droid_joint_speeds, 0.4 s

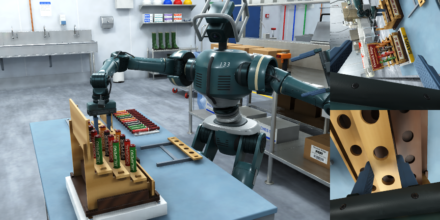R joints 103 38 -109 73 -77 82 -28, 562 -264 112, 0 0 -100, 87 -49 0, 39. L joints 21 72 31 82 -44 109 -152, 345 445 366, 28 -90 -34, 14 39 -91, 110. Torso joints 359. Base. Camera 1508 763 567, -77 -58 -26, -59 80 -2

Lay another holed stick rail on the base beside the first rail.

[-0.05, 0.00, -0.01, 0.00, -0.02, -0.05, 0.00, 0.74, 0.00, 0.00, 0.00, 0.00, 0.00, 0.00, 0.00, 0.00, 0.000, 0.000, 0.000, 0.000]
